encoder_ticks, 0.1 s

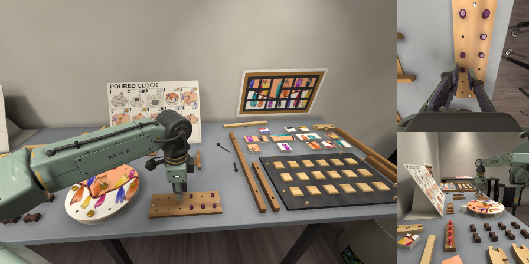R joints -77 109 77 129 -113 -89 33, 575 52 913, 0 0 -100, -100 -5 0, 20. Torso joints 614. Base. Camera 245 -2 1363, 83 -2 -55, -2 -100 0
1173,3284,2920,3513,764,1040,2428,20,614,0,0,2048

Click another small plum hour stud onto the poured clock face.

1174,3276,2934,3520,780,1048,2424,20,614,0,0,2048
